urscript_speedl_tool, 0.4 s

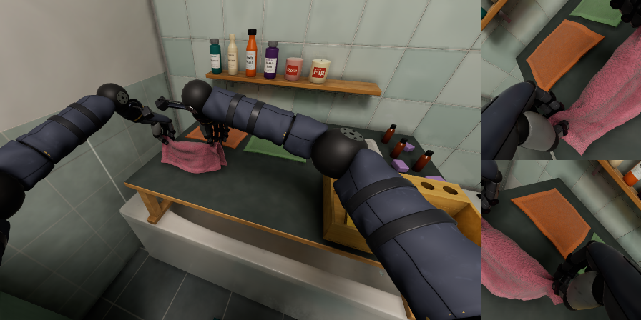R -96 340 510, 0 100 1, 11 -1 99, 0, tips 16 46 121, 20 62 126, 5 59 125, -12 54 122, -28 55 109. L -274 372 566, -1 100 0, -51 0 -86, 0, tips 17 -46 120, 21 -63 125, 4 -60 124, -12 -56 122, -27 -58 109. Base. Head -3 39. Camera 464, 0 63 78, 100 0 0

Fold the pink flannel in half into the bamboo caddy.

speedl(in_tool([-0.009, -0.006, -0.086, 0.00, 0.00, -0.05]), a=5) # right
rq_move(255) # right
set_thumb([0.000, 0.000, 0.000]) # right
set_index([0.000, 0.000, 0.000]) # right
set_middle([0.000, 0.000, 0.000]) # right
set_ring([0.000, 0.000, 0.000]) # right
set_little([0.000, 0.000, 0.000]) # right
speedl(in_tool([0.013, 0.014, -0.084, -0.01, 0.01, -0.07]), a=5) # left
rq_move(255) # left
set_thumb([0.000, 0.000, 0.000]) # left
set_index([0.000, 0.000, 0.000]) # left
set_middle([0.000, 0.000, 0.000]) # left
set_ring([0.000, 0.000, 0.000]) # left
set_little([0.000, 0.000, 0.000]) # left
set_base([0.000, 0.000, 0.000])
set_head([0.00, 0.00])
